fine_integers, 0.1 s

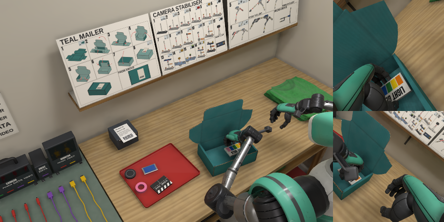R 476 -214 1017, 6 11 -99, 96 27 9, 33, tips 15 23 125, 21 71 126, 4 71 125, -13 72 122, -27 74 109. L 519 -32 889, 0 1 -100, -100 1 0, 50, tips 15 -11 124, 21 -76 125, 4 -76 125, -13 -75 121, -27 -72 109. Base. Camera -273 661 2019, 69 -29 -66, -40 -92 -2
47599,-21396,101718,-18758,-24896,-1920,3301,1495,2310,12464,2082,7105,12564,391,7118,12522,-1277,7191,12164,-2715,7396,10932,51940,-3192,88934,-22026,22297,32,5028,1512,-1071,12419,2141,-7594,12520,360,-7604,12525,-1294,-7506,12145,-2699,-7209,10904,0,0,0

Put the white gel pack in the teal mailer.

47579,-21380,101693,-18757,-24892,-1918,3357,1508,2298,12465,2087,7185,12527,388,7139,12524,-1280,7207,12167,-2718,7378,10932,51951,-2984,87598,-22020,22315,-60,3575,1511,-2434,12312,2116,-6976,12456,374,-7317,12451,-1281,-7251,12096,-2704,-7220,10905,18,25,-3
